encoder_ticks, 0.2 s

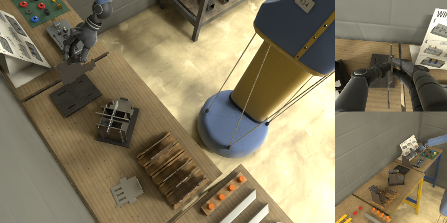R joints 105 80 -126 108 -29 -28 -159, 802 -638 210, 69 -11 -71, -13 -99 4, 0, tips 0 -11 176, 15 10 178, -15 10 178. Torso joints 867. Base. Camera 1037 78 1187, -34 -24 -91, -70 71 8
3242,2959,611,3276,1720,1735,240,0,0,-11,176,15,10,178,-15,10,178,867,0,0,2048

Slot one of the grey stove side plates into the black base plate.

3233,2945,613,3257,1730,1742,241,0,0,12,164,15,-8,169,-15,-8,169,867,0,0,2048
